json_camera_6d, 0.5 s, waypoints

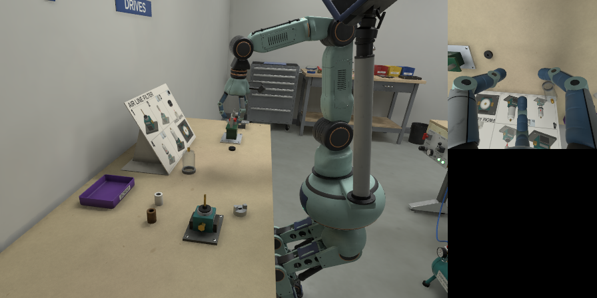R 42 -128 1071, -7 88 47, -60 33 -72, 59, tips 0 -38 147, 32 18 147, -32 19 147. Base. Camera 497, 4 -92 -38
{"arm": {"position": [0.042, -0.128, 1.071], "rotation": [0.794, 0.331, -0.509, -0.604, 0.334, -0.724], "gripper": 0.059, "thumb": [0.000, -0.038, 0.147], "index": [0.032, 0.018, 0.147], "middle": [-0.032, 0.019, 0.147]}, "base": [0.000, 0.000, 0.000]}

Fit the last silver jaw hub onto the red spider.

{"arm": {"position": [0.063, -0.022, 0.908], "rotation": [0.768, 0.381, -0.515, -0.635, 0.343, -0.693], "gripper": 0.059, "thumb": [0.000, -0.038, 0.147], "index": [0.032, 0.018, 0.147], "middle": [-0.033, 0.019, 0.147]}, "base": [0.000, 0.000, 0.000]}
